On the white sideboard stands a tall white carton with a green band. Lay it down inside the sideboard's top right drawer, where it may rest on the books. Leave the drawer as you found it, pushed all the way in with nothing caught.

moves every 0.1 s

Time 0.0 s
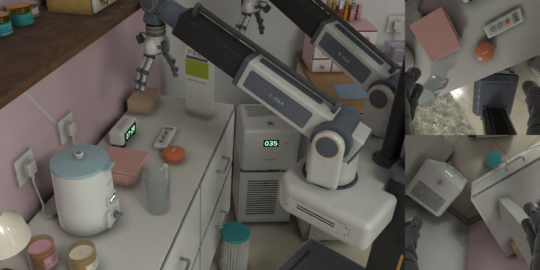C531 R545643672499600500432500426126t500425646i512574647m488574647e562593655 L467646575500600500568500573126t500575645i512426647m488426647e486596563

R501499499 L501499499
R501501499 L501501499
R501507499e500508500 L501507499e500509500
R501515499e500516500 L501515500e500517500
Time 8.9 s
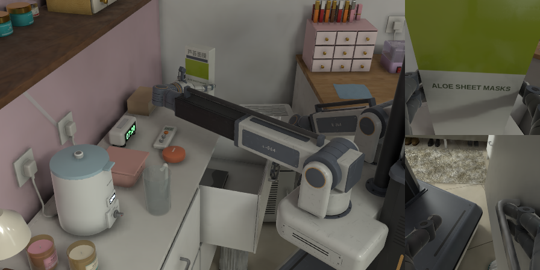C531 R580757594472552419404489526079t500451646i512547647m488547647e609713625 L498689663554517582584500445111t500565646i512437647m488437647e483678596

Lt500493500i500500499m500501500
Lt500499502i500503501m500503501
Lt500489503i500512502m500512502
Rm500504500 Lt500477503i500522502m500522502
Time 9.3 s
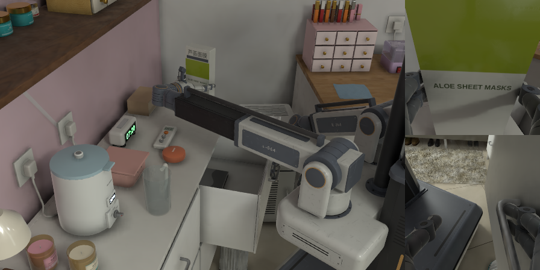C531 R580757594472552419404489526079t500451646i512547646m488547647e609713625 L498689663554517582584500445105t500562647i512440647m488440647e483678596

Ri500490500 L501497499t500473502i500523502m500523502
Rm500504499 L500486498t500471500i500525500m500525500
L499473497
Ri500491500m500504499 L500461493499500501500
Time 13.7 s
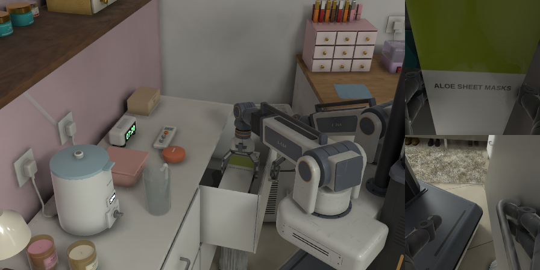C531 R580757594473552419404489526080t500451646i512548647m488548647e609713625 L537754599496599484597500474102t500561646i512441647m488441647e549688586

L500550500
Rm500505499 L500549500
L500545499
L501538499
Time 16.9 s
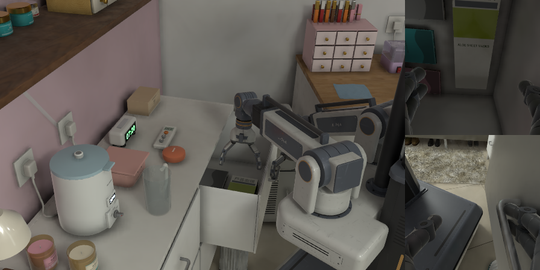C531 R580757594472552419404489526080t500451646i512548646m488548647e609713625 L537739599495599485597501474121t500570646i512432647m488432647e550680586

L500443500
L500443500
Ri500493501 L500445500
L499449501
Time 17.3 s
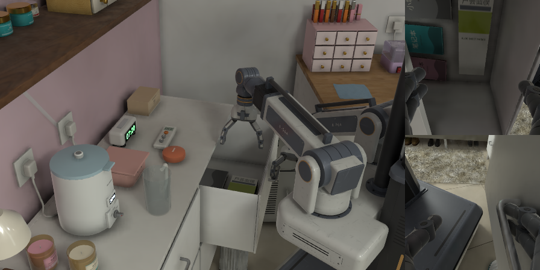C531 R580757594472552419404489526080t500451646i512548647m488548647e609713625 L537716599495599485597501474121t500570646i512432647m488432647e550662586

L499459500
L500471500
L500484500
hold
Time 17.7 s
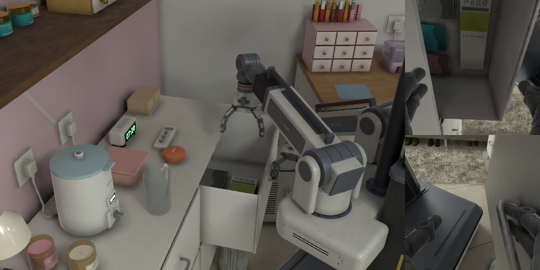C531 R580757594473552419404489526080t500451646i512548647m488548647e609713625 L537706599495599485597500474121t500570646i512432647m488432647e549652587

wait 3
Ri500492500m500504500
hold
L500500500
hold
Ri500493499
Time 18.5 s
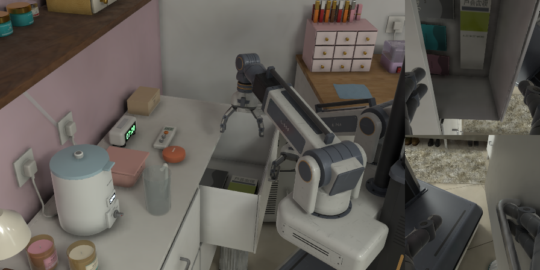C531 R580757594473552419404489526080t500451646i512548647m488548647e609713625 L536706599496599485597500474121t500570646i512432647m488432647e549652587

Rm500504499
R499499500
R492499501502500500500
R482499503504501500500
R471499506505500500500
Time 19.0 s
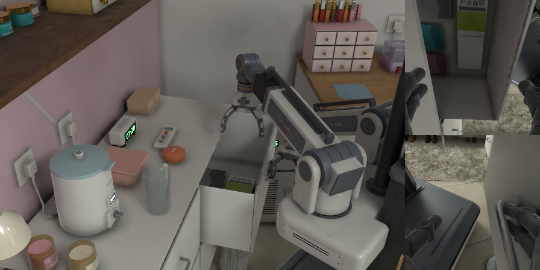C531 R576757595472555422404488527079t500451646i512547646m488546647e607712625 L537706599495599485597500474121t500570646i512432647m488432647e549652587

R463499508506500500500i500494500m500506499
R457499510507500500500m500507499
R454500510508500500500i500495501
R453500510509500501500i500496501m500508499
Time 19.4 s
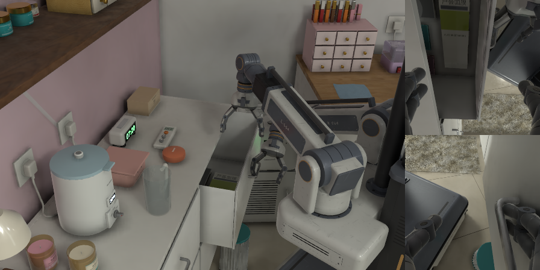C531 R559757600471562427405486526078t500451646i512546646m488545647e594710627 L537706599495599485597500474121t500570646i512432647m488432647e549652587

R453500509509501501500m500509499
R455500508508501501500
R457501508507500500500i500497501m500510499
R463500506506500500500m500511498
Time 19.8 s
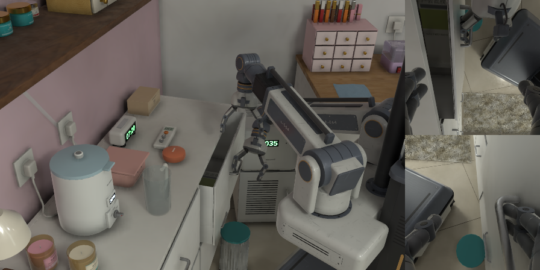C531 R541757604469569435405483526079t500451646i512547647m488546647e580707628 L537706599495599485597500474121t500570646i512432647m488432647e549652587

R470500504505500501500i500498501
R478499503504499501500
R483498502503499501500m500510499
R485498502
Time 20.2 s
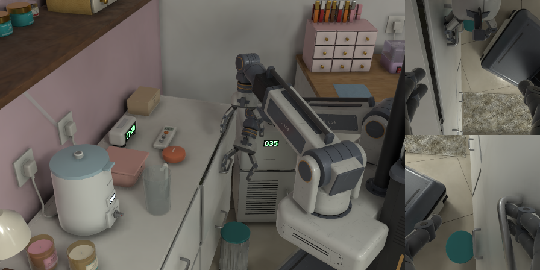C531 R533758606469572438405481526080t500451646i512548647m488548647e571706628 L536706599495599485597500474121t500570646i512432647m488432647e549652587

R486499501502500501500
R490498501i500497500
R495497500501499500500
R498490499
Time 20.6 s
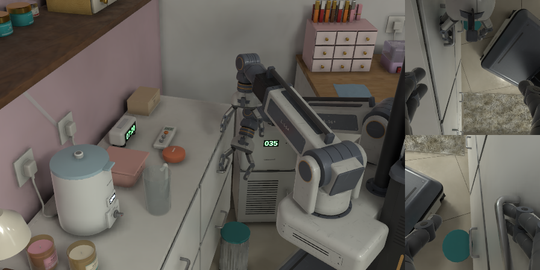C531 R531757607469573440405481526077t500451646i512546647m488544647e569706629 L537706599495599485597500474121t500570646i512432647m488432647e549652587

R502482498i500500499m500514498
R506471497499498503500m500514498
R510468497500498506500i500502500m500513498
R518473499499498510500
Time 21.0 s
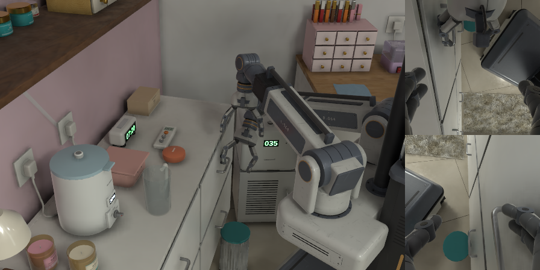C531 R534747606466572439406477525084t500451646i512546647m488557645e572699628 L536706599496599485597500474121t500570646i512432647m488432647e549652587

R525480499499498513500i500502500m500499500
R522486499499499512500m500492501
R516491499499499509500i500501500m500491502
R508495500499499505500m500493501
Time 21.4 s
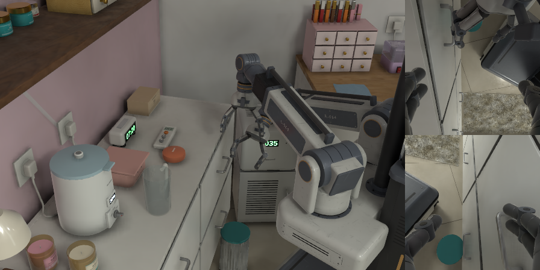C531 R542742606456565438410463524081t500451646i512548647m488551646e585697627 L536706599496599485597500474121t500570646i512432647m488432647e549652587

R503498500
hold
hold
hold
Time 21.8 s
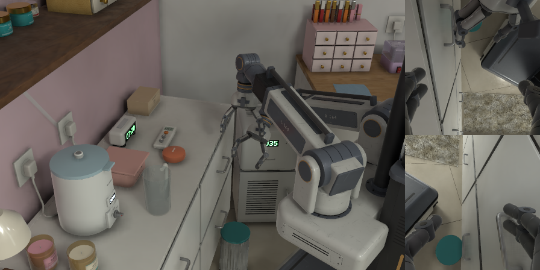C531 R542742606456564437411462524080t500451646i512548647m488549647e586697627 L536706599496599485597500474121t500570646i512432647m488432647e549652587

hold
hold
hold
hold
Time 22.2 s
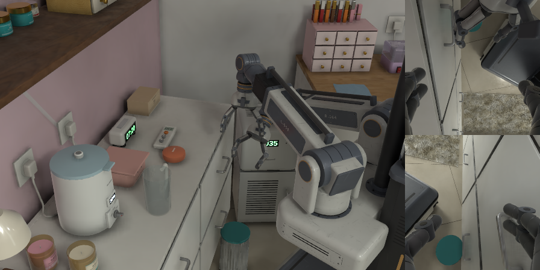C531 R542742606456564437410462524080t500451646i512548647m488549647e586697627 L536706599496599485597500474121t500570646i512432647m488432647e549652587

done
